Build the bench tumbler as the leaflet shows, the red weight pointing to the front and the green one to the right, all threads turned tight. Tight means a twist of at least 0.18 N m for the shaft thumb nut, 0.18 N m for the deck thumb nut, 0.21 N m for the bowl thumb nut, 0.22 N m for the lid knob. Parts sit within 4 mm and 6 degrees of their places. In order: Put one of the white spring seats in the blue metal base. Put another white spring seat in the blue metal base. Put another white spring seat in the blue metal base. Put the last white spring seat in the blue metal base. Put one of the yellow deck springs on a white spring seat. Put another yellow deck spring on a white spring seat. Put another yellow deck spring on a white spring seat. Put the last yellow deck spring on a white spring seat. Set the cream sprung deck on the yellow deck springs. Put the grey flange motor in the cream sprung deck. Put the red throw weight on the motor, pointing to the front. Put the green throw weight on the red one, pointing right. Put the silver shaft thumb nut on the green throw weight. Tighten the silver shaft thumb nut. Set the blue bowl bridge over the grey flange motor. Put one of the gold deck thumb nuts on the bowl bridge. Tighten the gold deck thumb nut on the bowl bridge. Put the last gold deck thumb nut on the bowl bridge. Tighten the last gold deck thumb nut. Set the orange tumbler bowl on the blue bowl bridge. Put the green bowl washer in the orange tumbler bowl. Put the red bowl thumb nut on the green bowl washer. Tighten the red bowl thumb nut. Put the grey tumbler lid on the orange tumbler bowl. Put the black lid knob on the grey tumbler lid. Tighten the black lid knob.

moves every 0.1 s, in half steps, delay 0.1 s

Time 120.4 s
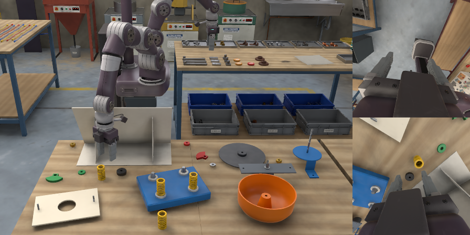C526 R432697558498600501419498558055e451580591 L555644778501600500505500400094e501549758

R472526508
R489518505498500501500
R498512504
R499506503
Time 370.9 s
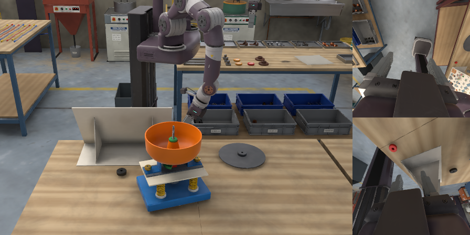C526 R514691615454587515476504403050e538572611 L609607764501600500478500402094e551512759

R509564558496512509500
R505556544497508507500
R503540527499504503500
R500524512500502500500
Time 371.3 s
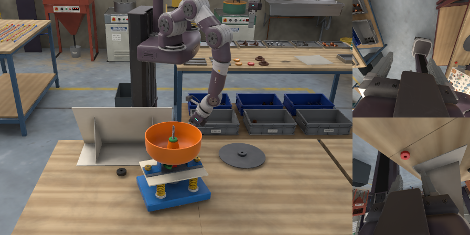C526 R517706628448583518467500406050e547589618 L609607764501600500478500402094e551512759

R500514504
R499508503
R498502501500500500500
hold
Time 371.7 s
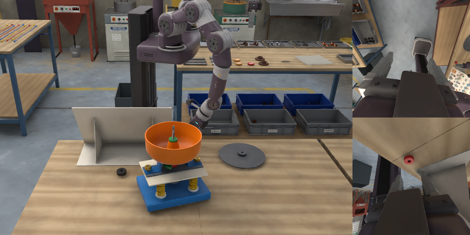C526 R517710630448583518466500406050e548593619 L609607764501600500478500402094e551512759

hold
hold
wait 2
R499500498
hold
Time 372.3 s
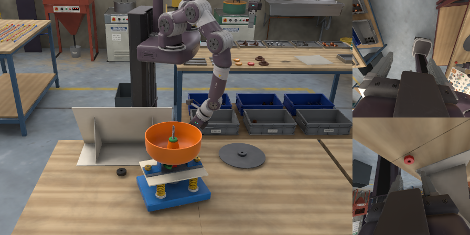C526 R517710630447583518466499406050e548594619 L609607764501600500478500402094e551512759

hold
hold
R498524501
R500548500
R500546500
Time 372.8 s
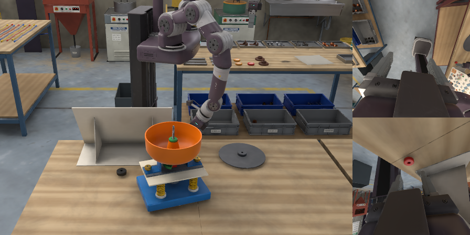C526 R517713630447583518466500406050e548596619 L609607764501600500478500402094e551512759

R500532500
R500522500
R498512501
R498506501
